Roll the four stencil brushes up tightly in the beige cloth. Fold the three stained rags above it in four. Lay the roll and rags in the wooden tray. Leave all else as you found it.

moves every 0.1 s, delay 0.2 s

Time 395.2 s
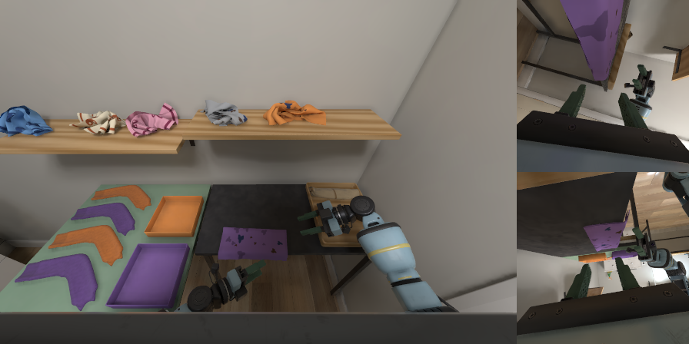C542 R538644335414551500502505400045e592618258 L507666308582518554515402510060e421629219 E500542

R500499501
hold
hold
hold
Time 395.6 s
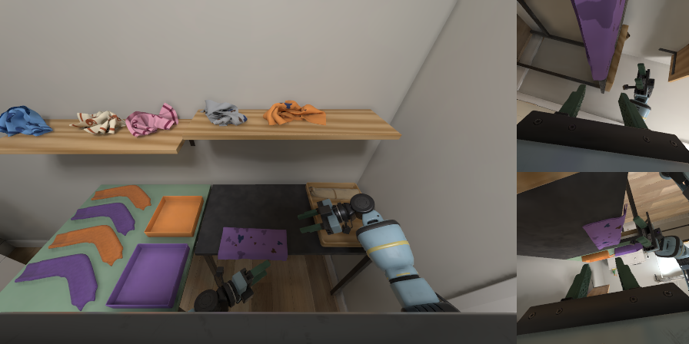C542 R538644336413550500500500400045e591618259 L509666308581516556513401509060e424629217 E500542

L500500501
hold
Re499504500 Le496502502
R500499500 L500499500
Le495503502
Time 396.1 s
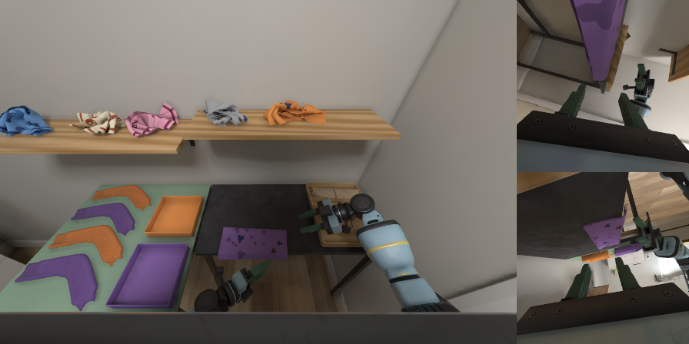C542 R538643336413550500500500400045e591618259 L509666308581516556513401509060e424629218 E500542

hold
Re501507500 Le496504501
Le494505503
Re502509500 Le493506503
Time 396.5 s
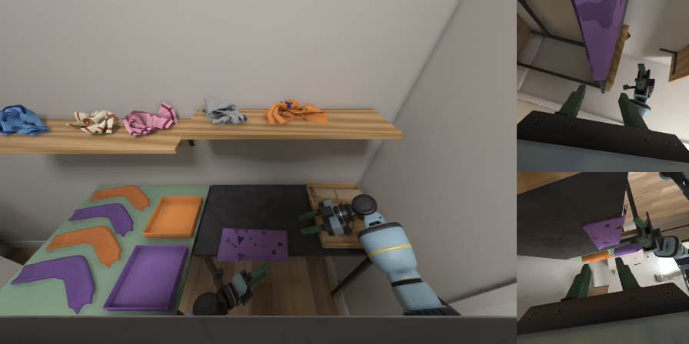C542 R538642334413550500500500400045e591618257 L509664306581516556513401509060e422629216 E500542

Re503507501 Le493505504
Re503508501 Le493506504
Le492506504
Re502509502 Le492506505
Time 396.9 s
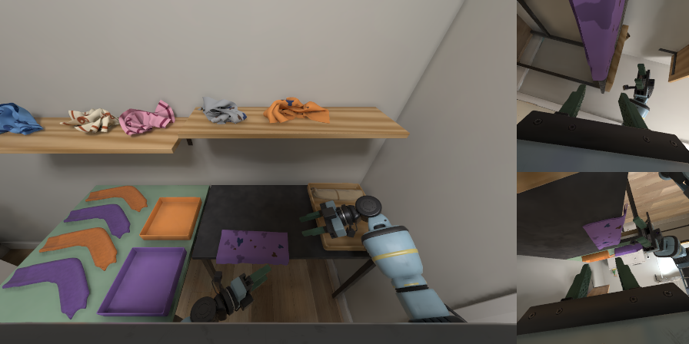C542 R538639330413550500500500400045e592618253 L509661302581516556513401510060e419627214 E500542

Le491506506
Le490506506
Le490506507
Le489505508
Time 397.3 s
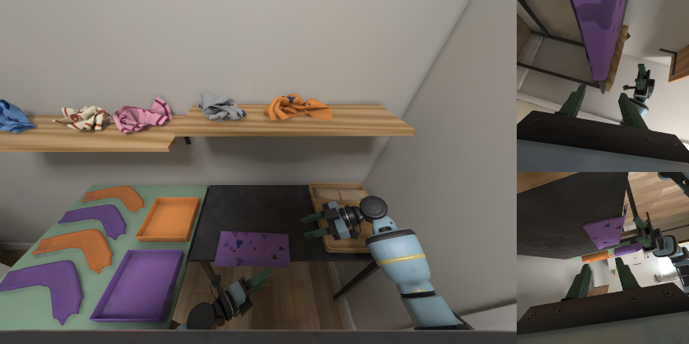C542 R538635326413550500500500400045e593618250 L509657298581516556513401510060e415626212 E500542

Le489505510
Le488504511
L500500500e486503514
Le483501520
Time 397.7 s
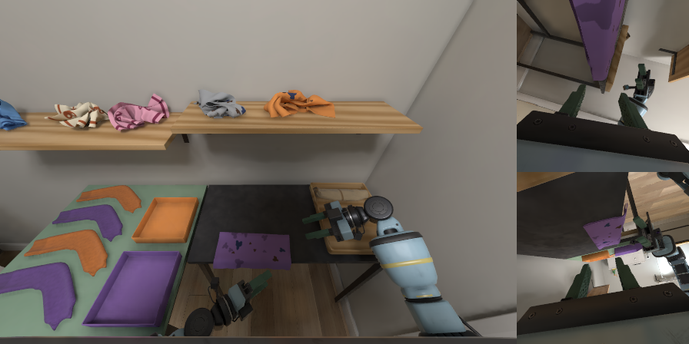C542 R538631323413550500500500400045e594618248 L509653295581516556513401509060e410624213 E500542

Le480499527
Le480497530
L499501501e486498523
Le492500513
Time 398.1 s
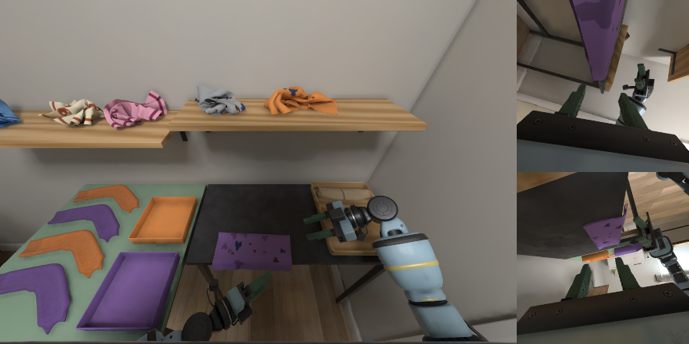C542 R538628321413550500500500400045e595618246 L509650293581516556513401509060e403622220 E500542

Le496500507
R499501500 L500501499e497500505
R499501500 Le498501503
hold
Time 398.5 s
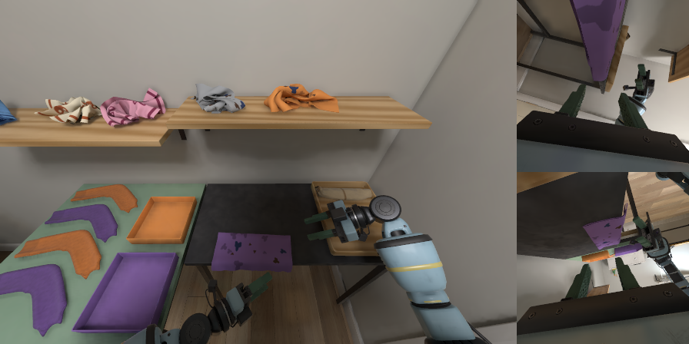C542 R538626320413550500500500400045e595618246 L509648292581516556513401509060e398620226 E500542

hold
hold
hold
L502504502503500500495e497496517
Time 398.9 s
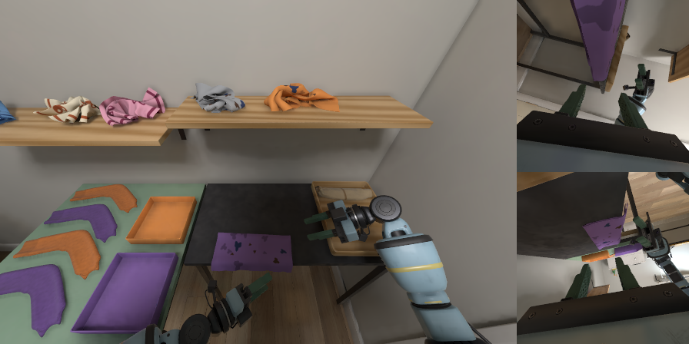C542 R538625320413550500500500400045e595618246 L509648292581516556513401509060e398619226 E500542

L503505503507501499500e495492534
L503505504512502498500e498492534
L504507503515502497500e505496529
L507507502516502496500
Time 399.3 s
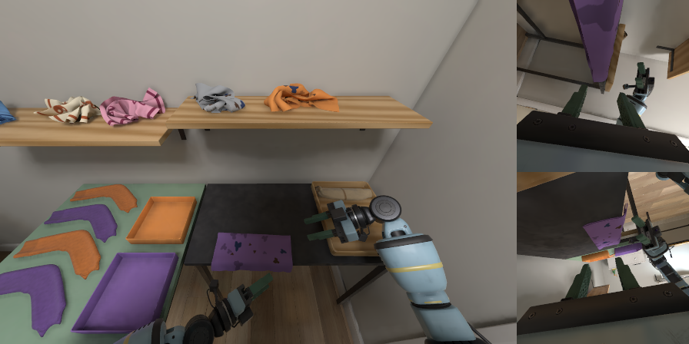C542 R538626320413550500500500400045e595618246 L510650293582509556512401499055e397617237 E500542

L499500500500500500500
R499500501
hold
L499501501499500500500
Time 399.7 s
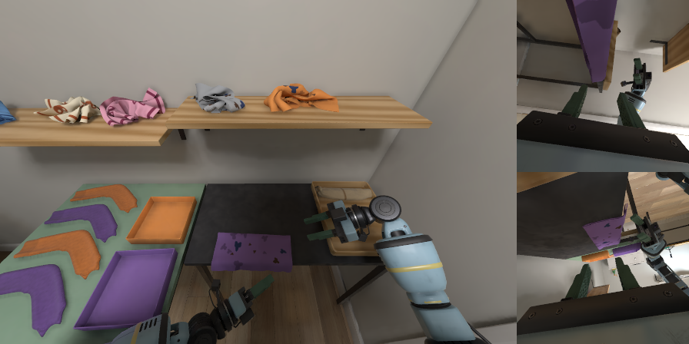C542 R538626320413550500500500400045e595618246 L511650293583505556510401494055e397617239 E500542

hold
hold
L501501502501500500500
L503501503503500500500
L503502504504500500500
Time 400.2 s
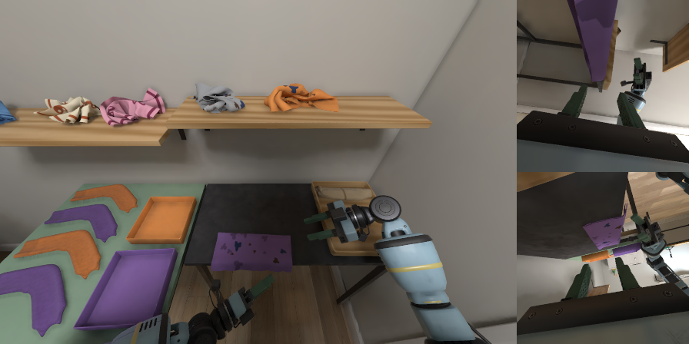C542 R538626320413550500500500400045e595618246 L511650293583505556510401494055e397617239 E500542

L503504505504500499500
L499501502500500500500
L499501502500500500500
L499501502
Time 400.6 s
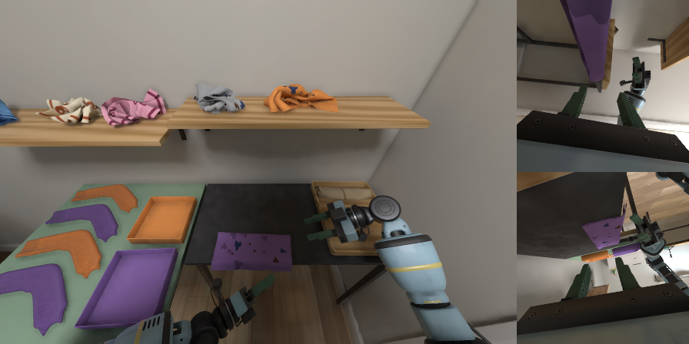C542 R538626321413550500500500400045e595618247 L512649294583503556509401491055e398617241 E500542

hold
hold
L500499501
L501496501500500500500
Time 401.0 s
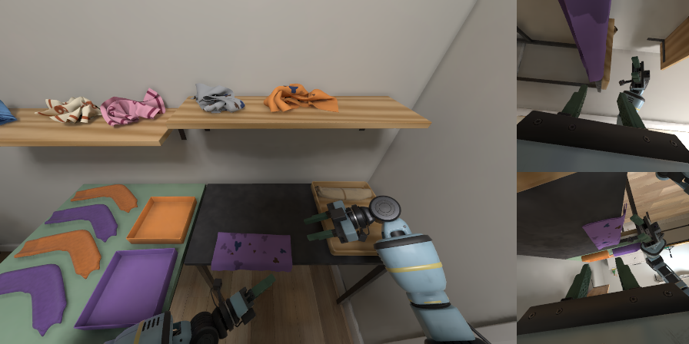C542 R538626320413550500500500400045e595618246 L512649293583502556509401491055e398617241 E500542

L502493500
L503491500
hold
hold
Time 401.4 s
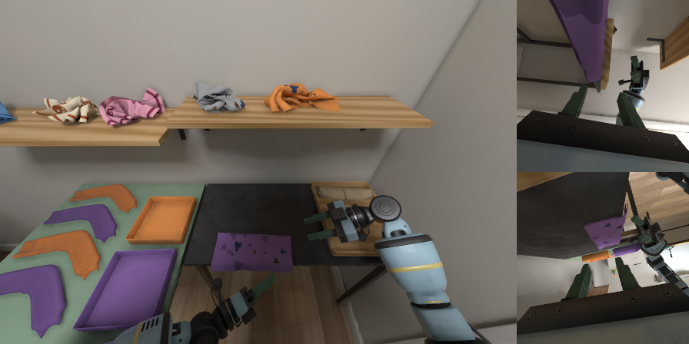C542 R538625320413550500500500400045e595618245 L513647293583502556509401491055e398617239 E500542

hold
hold
L502501499501498499500
L503502499501495498500
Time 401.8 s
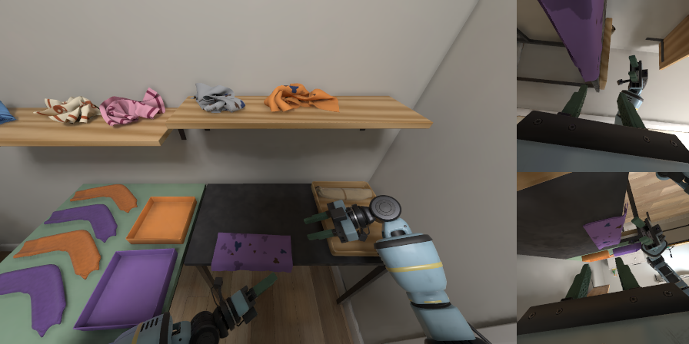C542 R538625320413550500500500400045e595618246 L513646293583502556509401491055e399617238 E500542

L505504499502492498500
L506504499502490497500
R500500500 L508504497502490496500
L507504497503489496500
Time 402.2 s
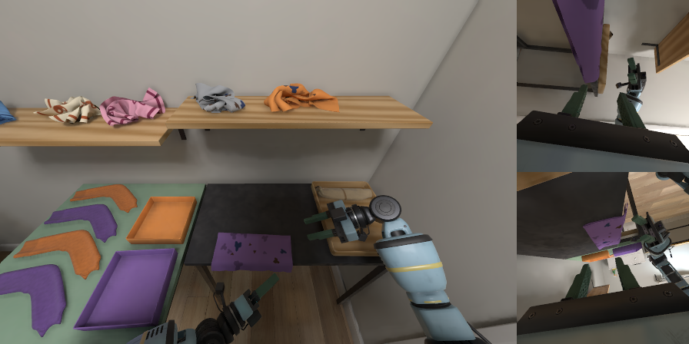C542 R538626320413550500500500400045e595618246 L515647293578499563507401489055e402620235 E500542

L507505498503489496500
L507505498503489496500
L507504498503490496500
L506504497502490497500
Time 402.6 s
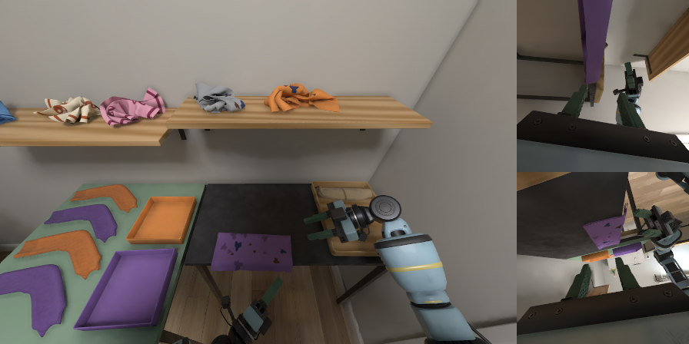C542 R538625320413550500500500400045e595618246 L518649292566491574503401486055e411625229 E500542

L505504498502491497500
L504503498502494498500
L502501499501497499500
hold
